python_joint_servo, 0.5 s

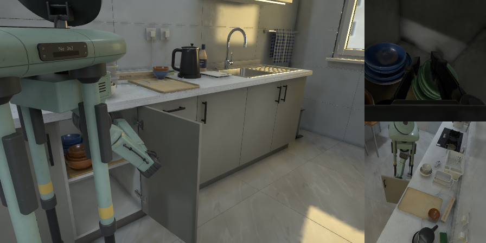R joints 29 40 -78 114 -126 48 -25, 654 437 620, 23 90 -38, 96 -13 26, 25. Torso joints 435. Base. Camera -392 -626 1150, 86 39 -34, 42 -91 2
arm.servo_j([0.510, 0.704, -1.368, 1.983, -2.202, 0.840, -0.441])
arm.gripper.move(0.025)
torso.move(0.435)
base.move(0.000, 0.000, 0.000)

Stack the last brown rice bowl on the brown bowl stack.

arm.servo_j([0.964, 0.694, -1.590, 2.194, -1.858, 0.851, -0.886])
arm.gripper.move(0.024)
torso.move(0.434)
